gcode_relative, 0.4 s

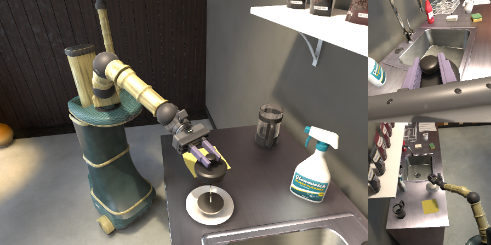R 860 -150 221, 95 -18 -25, -19 -98 1, 30. Camera 1159 -588 682, -57 63 -53, 75 66 -4

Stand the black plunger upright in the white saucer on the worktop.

G91 G1 X-0.7 Y1.0 Z-2.9 A0.2 B0.7 C0.0 S0.0
